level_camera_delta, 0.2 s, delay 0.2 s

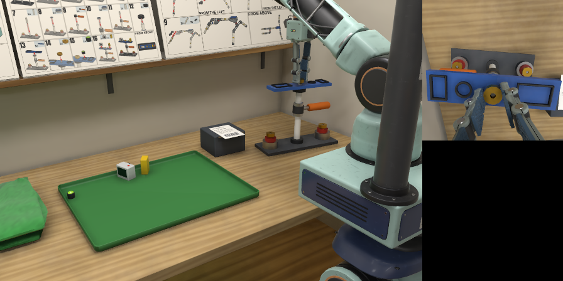R 289 317 1382, 0 100 0, -76 0 -65, 27. Base. Camera 568, -1 36 93, 100 2 0

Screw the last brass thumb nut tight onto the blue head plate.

R500499501500516500523 B500500500
